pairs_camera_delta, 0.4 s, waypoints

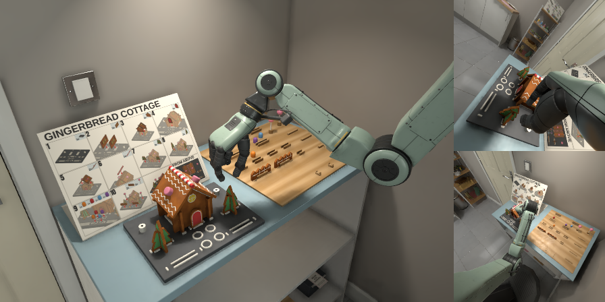R 6 62 906, -4 87 49, -87 21 -44, 13, tips 20 34 148, 20 79 150, 8 53 86, -13 49 78. Camera 631, -4 -87 -50

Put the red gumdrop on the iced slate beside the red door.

position x=+0 y=-59 z=+147 rotation rx=+11.2 ry=+1.7 rz=+6.3 grip=-1 thumb thumb_x=+0 thumb_y=+0 thumb_z=+0 index index_x=+0 index_y=+0 index_z=+0 middle middle_x=+0 middle_y=+0 middle_z=+4 ring ring_x=+0 ring_y=+0 ring_z=+0
